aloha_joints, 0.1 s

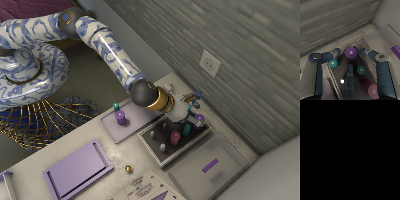R joints 8 70 -64 60 104 61 45, 739 -342 125, 71 -1 -71, -37 -85 -36, 51, tips 0 -34 147, 29 17 146, -29 17 146. Torso joints 448. Base. Camera 543 -632 749, 6 52 -85, 99 -13 0
[0.135, 1.229, -1.121, 1.050, 1.818, 1.067, 0.785, 0.36, 0.000, -0.034, 0.147, 0.029, 0.017, 0.146, -0.029, 0.017, 0.146, 0.448, 0.000, 0.000, 0.000]

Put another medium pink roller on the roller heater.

[-0.002, 1.139, -1.186, 1.266, 1.806, 1.070, 0.777, 0.30, 0.000, -0.029, 0.146, 0.024, 0.014, 0.146, -0.025, 0.014, 0.145, 0.447, 0.000, 0.000, 0.000]
